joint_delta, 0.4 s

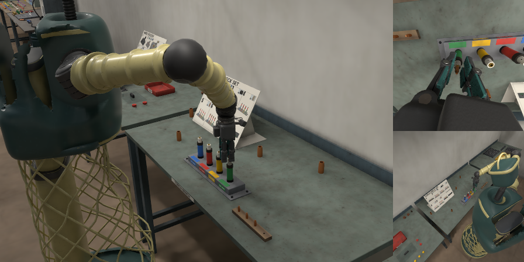R joints 117 51 39 125 87 56 69, 579 -256 152, 0 0 -100, 3 100 0, 21. Torso joints 823. Base. Camera 252 -1682 957, 13 89 -43, 98 -17 -5

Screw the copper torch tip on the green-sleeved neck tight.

R511503489496507496040500 T498 B500500500
